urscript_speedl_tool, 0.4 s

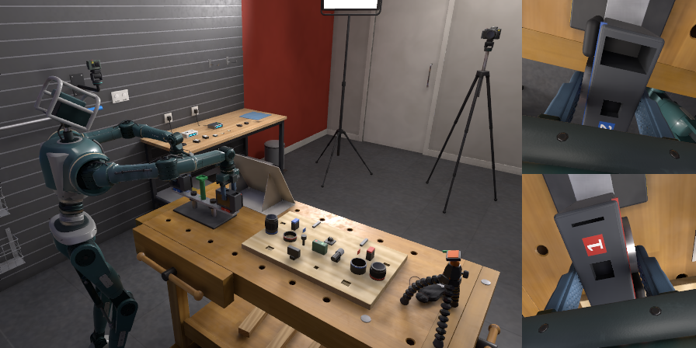R -159 808 1590, 1 100 0, 62 0 79, 56. L -436 807 1806, 0 100 1, -61 0 -79, 56. Base. Camera 969, 0 40 92, 100 1 0

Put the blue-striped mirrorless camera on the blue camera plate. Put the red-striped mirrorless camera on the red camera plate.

speedl(in_tool([0.001, 0.000, 0.044, 0.00, 0.00, 0.00]), a=5) # right
rq_move(149) # right
speedl(in_tool([0.000, 0.001, 0.044, 0.00, 0.00, 0.00]), a=5) # left
rq_move(149) # left
set_base([0.000, 0.000, 0.000])
